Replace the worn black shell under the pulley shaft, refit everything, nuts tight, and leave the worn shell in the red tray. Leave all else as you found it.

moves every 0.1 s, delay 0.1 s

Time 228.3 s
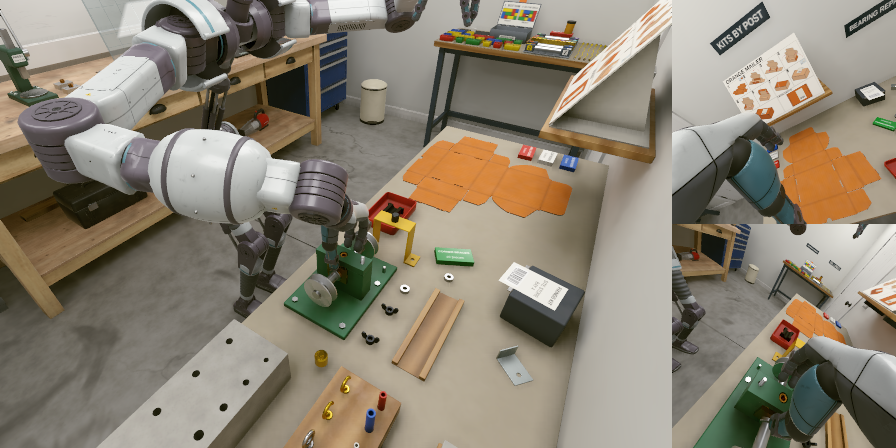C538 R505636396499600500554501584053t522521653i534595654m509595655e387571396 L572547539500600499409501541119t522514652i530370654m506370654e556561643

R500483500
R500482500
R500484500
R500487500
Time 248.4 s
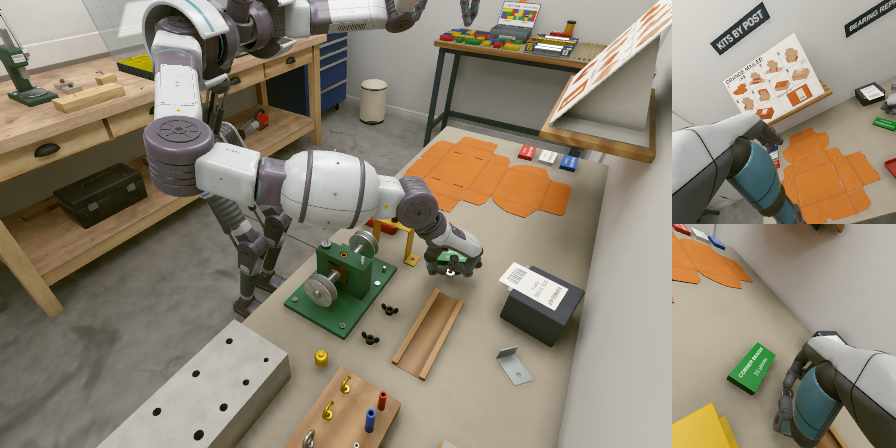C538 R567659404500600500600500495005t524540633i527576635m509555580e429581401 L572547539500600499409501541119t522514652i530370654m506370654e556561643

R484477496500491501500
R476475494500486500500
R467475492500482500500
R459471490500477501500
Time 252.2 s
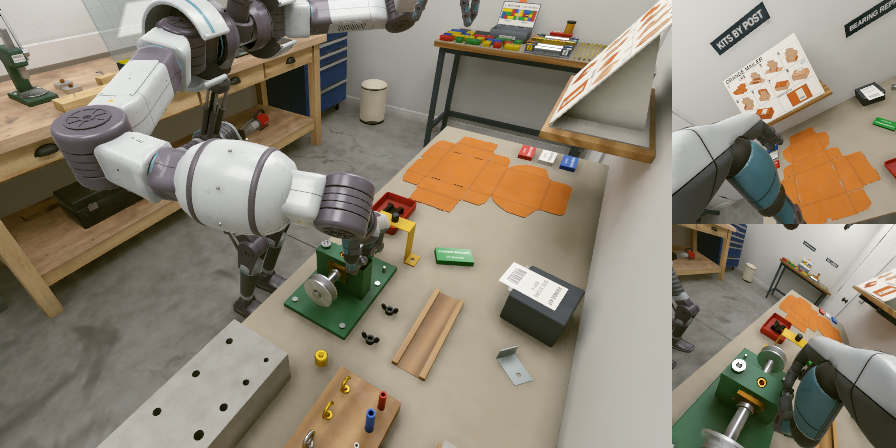C538 R514638390498600500555501584005t524540633i527576635m509556578e398574396 L572547539500600499409501541119t522514652i530370654m506370654e556561643

hold
Rt500499500i500501500
Rt500499500i500501500
Rt500496500i500503500
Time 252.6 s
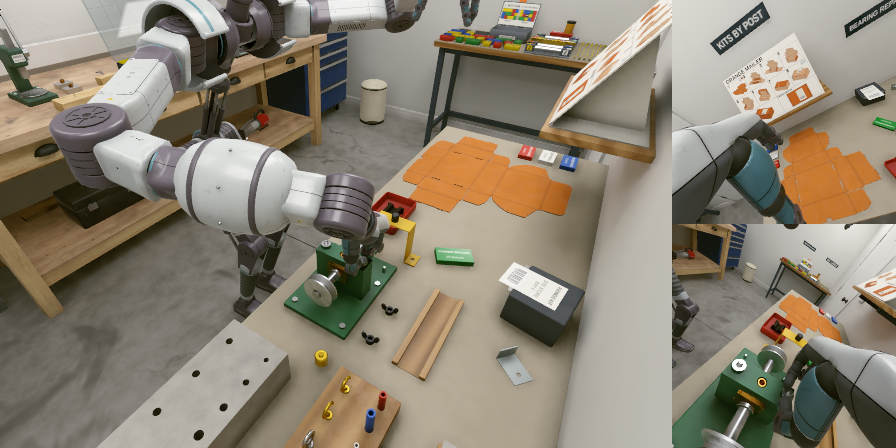C538 R514638390498600500555501584007t524539633i527577635m509556578e398574396 L572547539500600499409501541119t522514652i530370654m506370654e556561643

Rt500493500i499507500m500499504
Rt500495500i499507500m500499507
Rm500501509
Ri499503500m500500508
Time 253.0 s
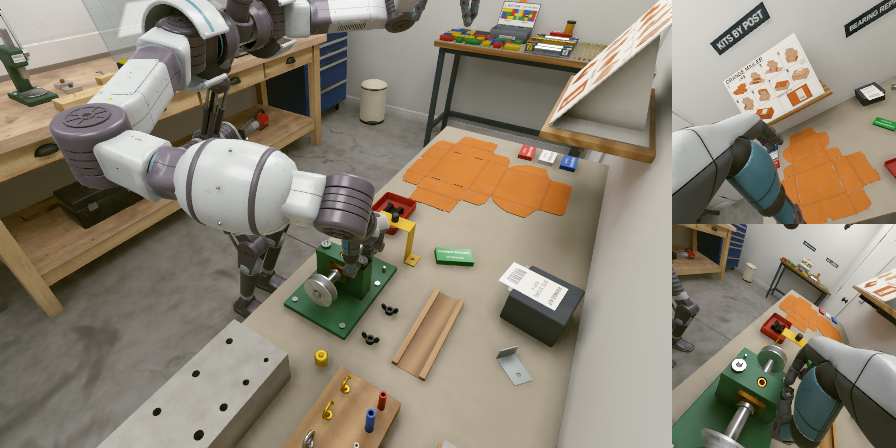C538 R514638390498600500555501584016t524533633i526583635m509554583e398574396 L572547539500600499409501541119t522514652i530370654m506370654e556561643

Ri499501500m500500507
Ri500499500m500499505
hold
Rm500500502
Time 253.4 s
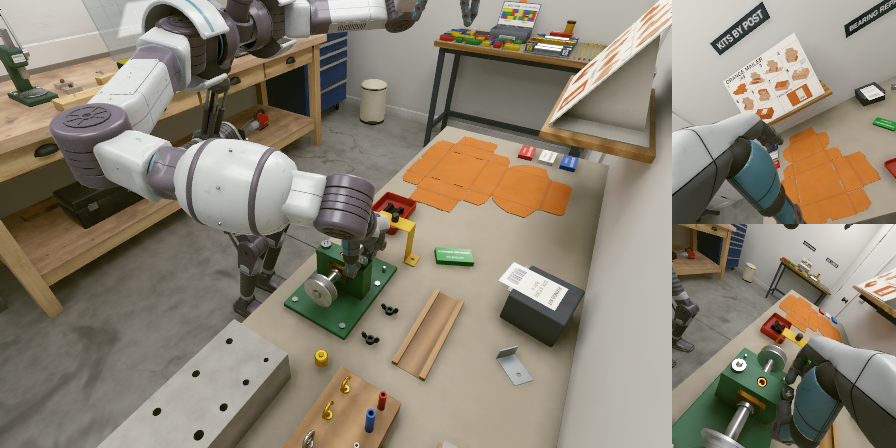C538 R514638390498600500555501584016t524533633i526584635m509554592e398574396 L572547539500600499409501541119t522514652i530370654m506370654e556561643

R500499500
R500492500
R500483500
R501475500
R501472499t500501500i500499500
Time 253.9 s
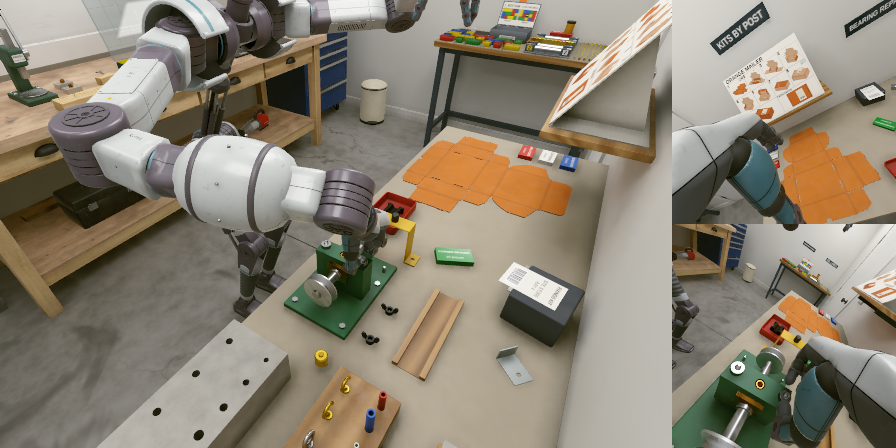C538 R514634390498600500555501584016t524533633i526584635m509555593e398573396 L573547539500600499409501541119t522514652i530370654m506370654e556561643

R503476497500499500500m500500499
R507483494500498500500m499500500
R513492491500497500500t500502500i500499500m500500499
R517499488500496500500t500504499i500496499m500500497
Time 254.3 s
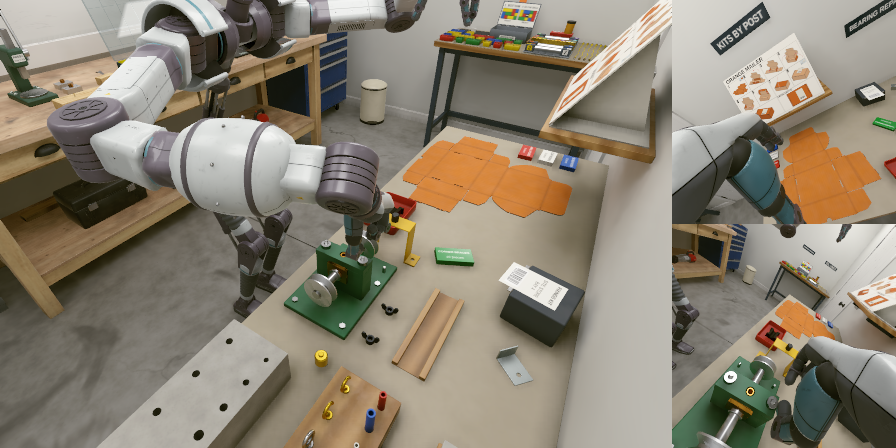C538 R516624389499600500554501584015t524533633i526583635m508555592e400571396 L572547539500600499409501541119t522514652i530370654m506370654e556561643

R519506486500496500500t500500501i500500501m500500501e529501502
R520511485500495499500m500500501e530502503
R518522486499495499500t500498501e529507504
R516534488499496500500t500499500i500501500e528512505
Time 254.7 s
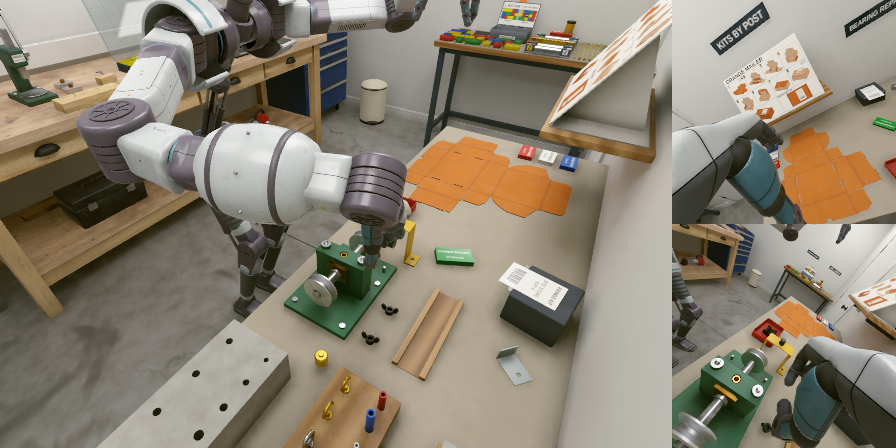C538 R523625384499600500549500587012t524535633i526581635m508554592e412572396 L573547539500600499409501541119t522514652i530370654m506370654e556561643

R515539489499497500500e526514506
R513538490499497500500e523514507
R510531492499498499500
R508524494500498499500
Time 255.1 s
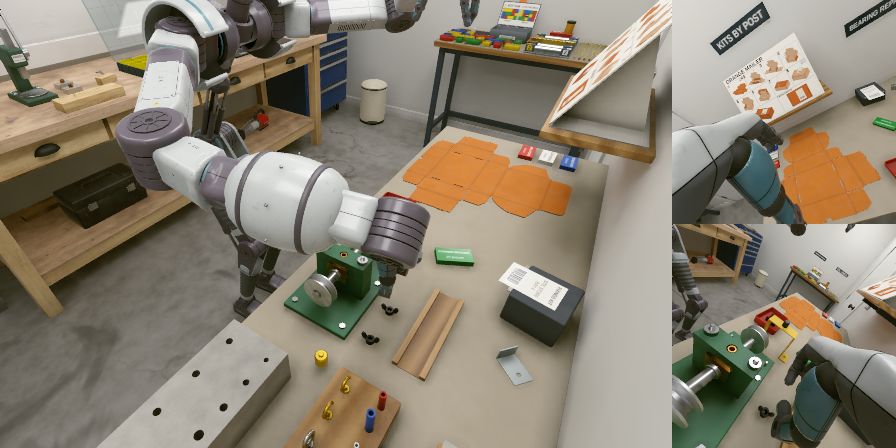C538 R530641378499600500543500590014t524534633i526583635m508554593e424577399 L573547539500600499409501541119t522514652i530370654m506370654e556561643

R505516496
R503509497499499500500
R501505499
hold
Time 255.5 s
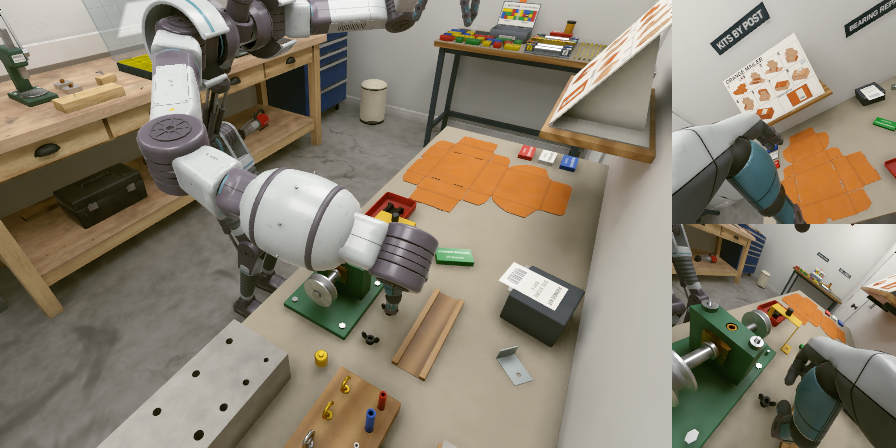C538 R533648376500600500541499591014t524534633i526583635m508554593e429581401 L572547539500600499409501541119t522514652i530370654m506370654e556561643

hold
hold
R497506503500501500500
R494512505
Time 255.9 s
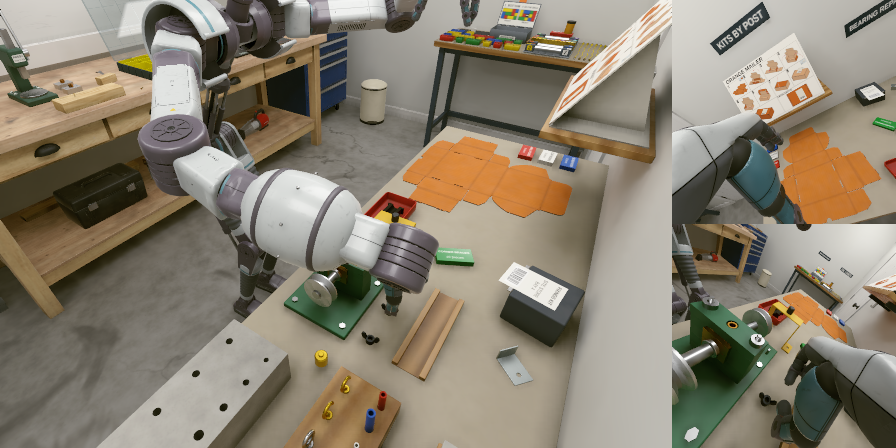C538 R533649376500600500541500591014t524534633i526583635m508554593e429581401 L572547539500600499409501541119t522514652i530370654m506370654e556561643

R494516504
R497515503
R499517502
R500518501e503504501
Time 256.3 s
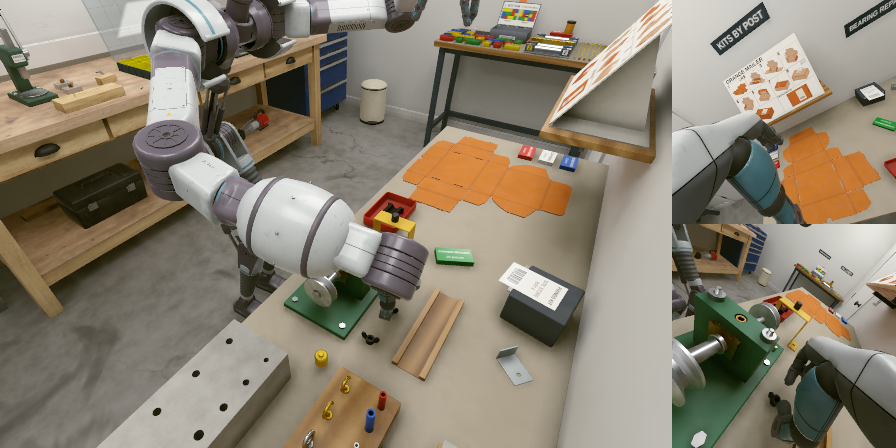C538 R530656378500600500542500591014t524534633i526583635m508554593e426584401 L572547539500600499409501541119t522514652i530370654m506370654e556561643

R501517500
R500516500
R500514500
R500511500t500502500i500498500
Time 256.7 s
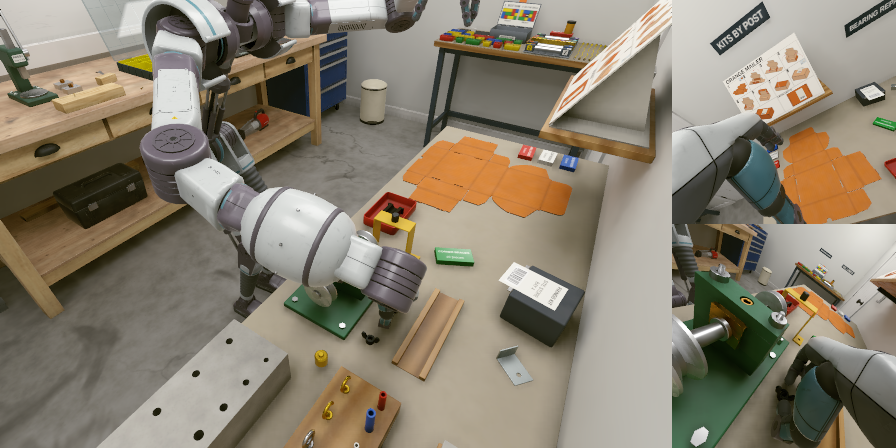C538 R531662378500600500542500591014t524534633i526583635m508554593e428586402 L573547539500600499409501541119t522514652i530370654m506370654e556561643

R500506500t500505500i500495500
Ri500496501
Ri500496501
Ri500496501
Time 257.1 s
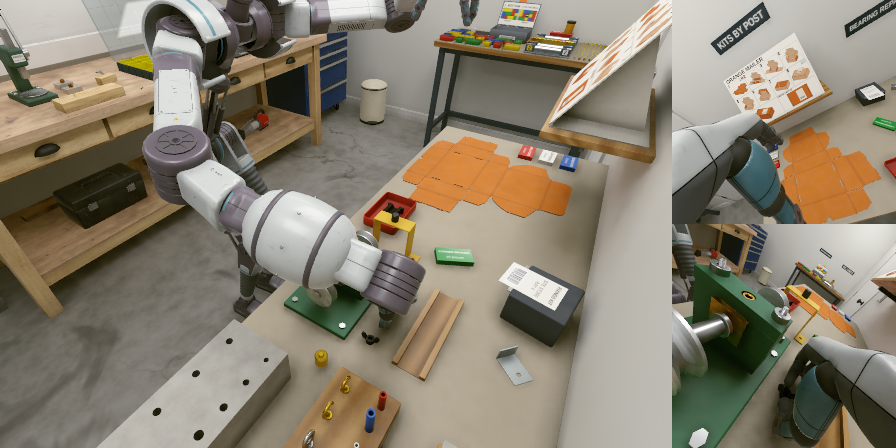C538 R531664379500600500542500591008t524538633i526579634m508554593e428587402 L572547540500600499409501541119t522514652i530370654m506370654e556561643

Ri500496501
R499504498t500502500i500496501
Rt500503500i500496501
Rt500499500i500500501
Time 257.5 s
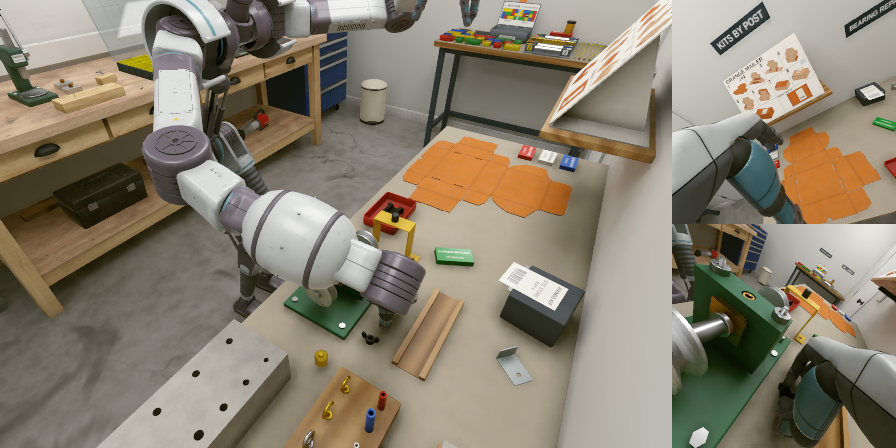C538 R531664379500600500542500591005t524539633i527575634m508554593e428587402 L572547540500600499409501541119t522514652i530370654m506370654e556561643

Rt500501499i500499500m500500498
Rt500503498i500498499m500499496
hold
Rt500504499i500497500m500500496
Rm500500496
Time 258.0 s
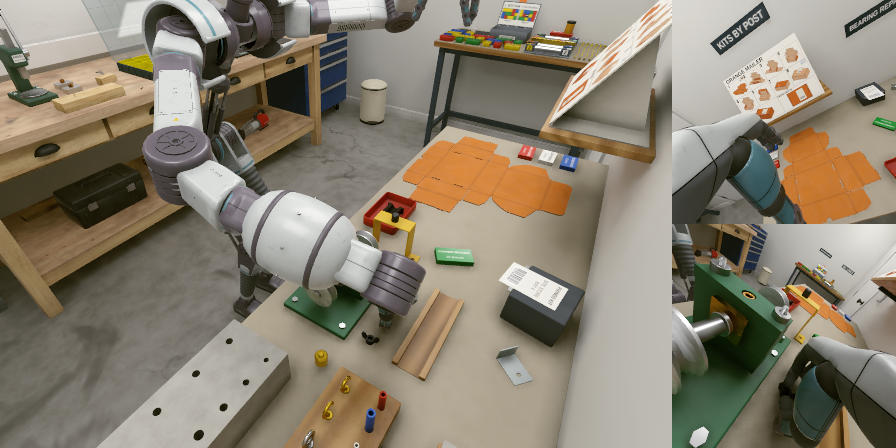C538 R531664379500600500542500591004t524540632i527574634m508554589e428587402 L572547540500600499409501541119t522514652i530370654m506370654e556561643

Rm500500496
R499502498t501503499m500500496
R499497498m500500496
R499490498
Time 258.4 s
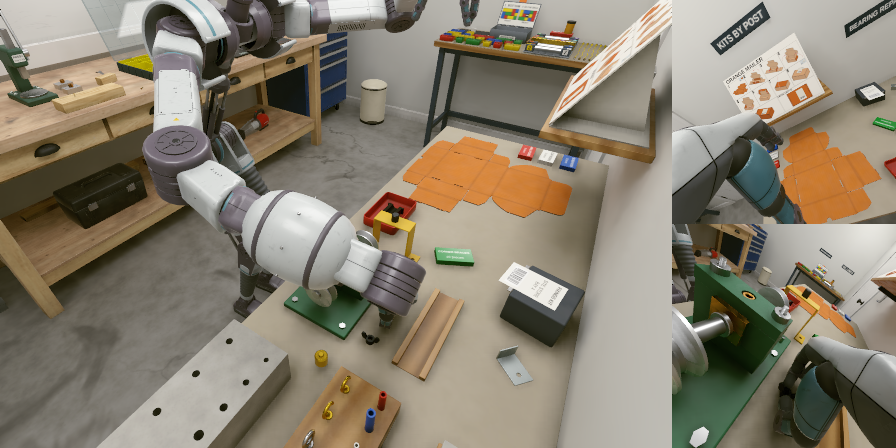C538 R531664379500600500542500591003t524540633i527574634m509554584e428587402 L572547540500600499409501541119t522514652i530370654m506370654e556561643

R500478499i501496499m500500496
R499467501500501500500
R495457505e485480493
R491449507500502500500t500504499m500502498e479476491
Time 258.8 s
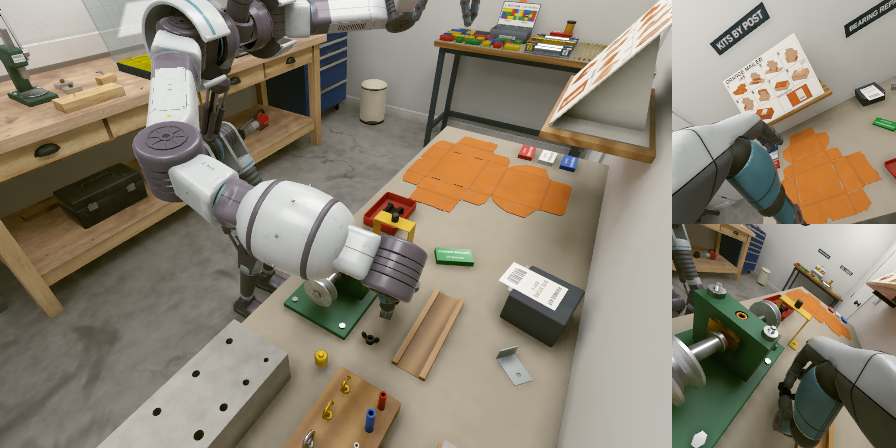C538 R530654378500600500543500590003t524540633i527574635m509554580e426584401 L573547539500600499409501541119t522514652i530370654m506370654e556561643

R489445508500503500500e476477492
R488447509501503500500e476480494
R486455510501504500500
R484466511501505501500
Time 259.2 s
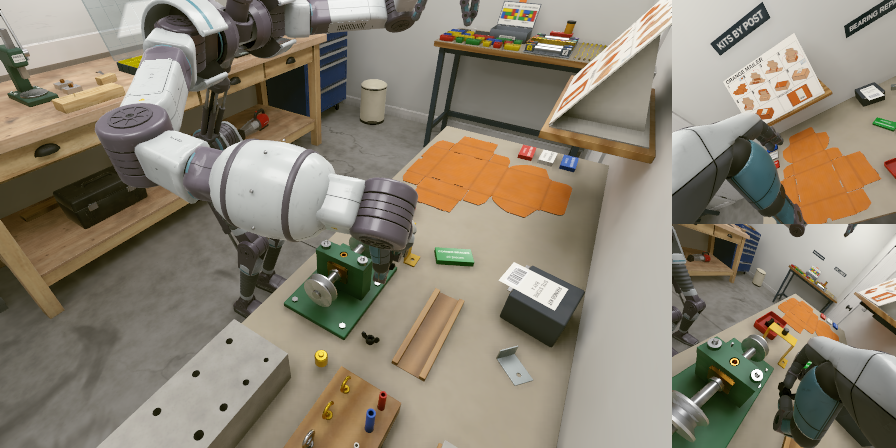C538 R526631382501600499546500589004t524540633i527574635m509556578e416574397 L572547539500600499409501541119t522514652i530370654m506370654e556560643

R481481514501505501500
R479495516501505500500
R482510512501505500500
R488518508
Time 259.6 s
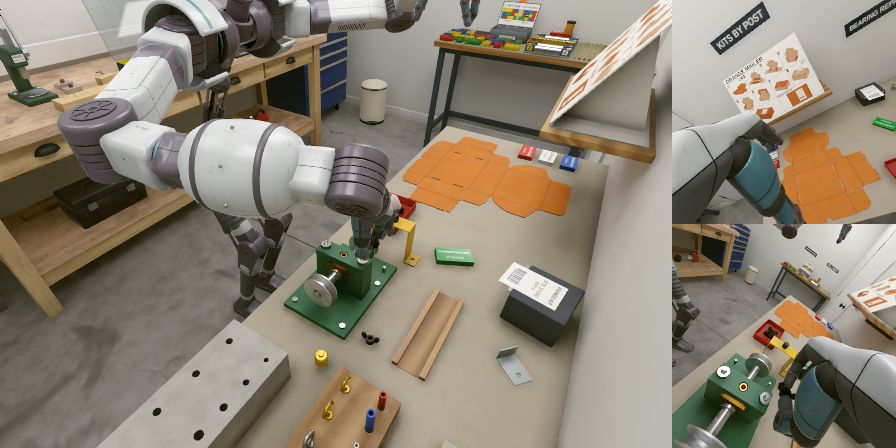C538 R517625388500600499553501585004t524540633i527574635m509556578e403571396 L573547539500600499409501541119t522514652i530370654m506370654e556561643

R495519504501501500500
R499515502
hold
R500502500
